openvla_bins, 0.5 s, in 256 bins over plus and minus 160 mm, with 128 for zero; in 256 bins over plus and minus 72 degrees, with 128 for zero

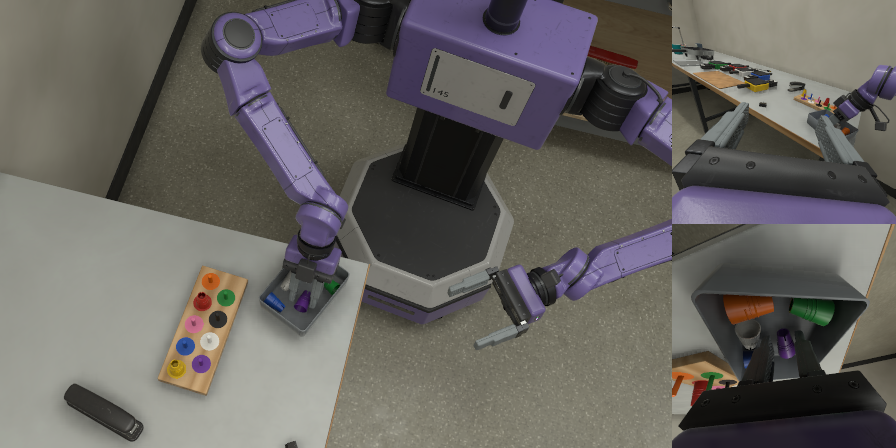R -61 137 1597, -17 76 63, 94 31 -12, 31. L 229 159 1443, -93 34 -16, -37 -83 41, 94. Camera 1530, 7 -42 -90

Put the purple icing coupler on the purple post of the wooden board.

129 128 129 118 123 131 85 128 128 128 128 128 128 255
